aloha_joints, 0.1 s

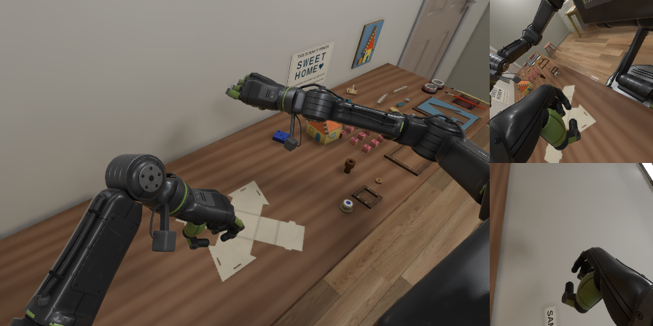R joints 70 39 -67 95 20 -32 8, 681 -117 239, 86 -9 -51, 36 82 46, 10, tips 18 29 106, 18 65 107, 6 43 75, -10 40 66, -21 39 59. L joints 64 50 -52 111 109 -86 -45, 375 140 159, -2 -2 -100, 24 97 -2, 10, tips 17 -29 106, 18 -65 108, 6 -43 74, -10 -40 66, -22 -39 60. Torso joints 284. Base. Camera 86 304 670, 59 -45 -67, -56 -82 6
[1.119, 0.868, -0.911, 1.944, 1.899, -1.499, -0.787, 0.11, 0.017, -0.029, 0.106, 0.018, -0.065, 0.108, 0.006, -0.043, 0.074, -0.010, -0.040, 0.066, -0.022, -0.039, 0.060, 1.230, 0.688, -1.176, 1.657, 0.342, -0.555, 0.135, 0.11, 0.018, 0.029, 0.106, 0.018, 0.065, 0.107, 0.006, 0.043, 0.075, -0.010, 0.040, 0.066, -0.021, 0.039, 0.059, 0.284, 0.000, 0.000, 0.000]

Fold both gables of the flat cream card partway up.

[1.098, 0.819, -0.936, 1.899, 1.896, -1.536, -0.903, 0.11, 0.017, -0.029, 0.106, 0.017, -0.064, 0.108, 0.006, -0.044, 0.075, -0.010, -0.041, 0.066, -0.021, -0.039, 0.060, 1.249, 0.683, -1.248, 1.600, 0.606, -0.649, 0.134, 0.11, 0.017, 0.029, 0.106, 0.017, 0.065, 0.107, 0.007, 0.043, 0.074, -0.010, 0.040, 0.066, -0.021, 0.039, 0.060, 0.284, 0.000, 0.000, 0.000]
